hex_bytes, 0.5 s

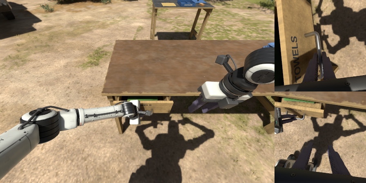R 249 403 259, -9 97 21, 100 8 3, 46. L 29 673 393, 29 86 41, 1 43 -90, 12. Base. Head 0 49. Camera 1365, 0 75 66, 100 0 0

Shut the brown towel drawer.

8007FE805800800800A3C7F57B3824800800800F08800800800800800
